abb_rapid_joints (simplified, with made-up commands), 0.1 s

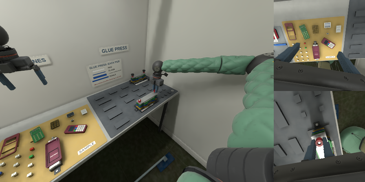R joints 114 69 -120 116 94 -80 121, 670 -420 100, -1 0 -100, -97 -23 1, 20. L joints 109 59 -89 113 106 -101 56, 677 298 322, 0 0 -100, 0 -100 0, 110. Torso joints 579. Base. Camera 142 -34 551, 75 -31 -59, -38 -92 0
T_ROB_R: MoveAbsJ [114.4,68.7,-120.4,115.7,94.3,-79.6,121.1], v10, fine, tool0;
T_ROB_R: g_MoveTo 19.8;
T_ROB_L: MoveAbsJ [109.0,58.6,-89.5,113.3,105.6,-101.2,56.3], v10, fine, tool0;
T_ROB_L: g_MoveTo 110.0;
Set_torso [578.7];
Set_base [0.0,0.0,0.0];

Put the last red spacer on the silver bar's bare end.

T_ROB_R: MoveAbsJ [114.7,68.5,-121.6,115.8,94.0,-78.6,121.3], v50, fine, tool0;
T_ROB_R: g_MoveTo 12.2;
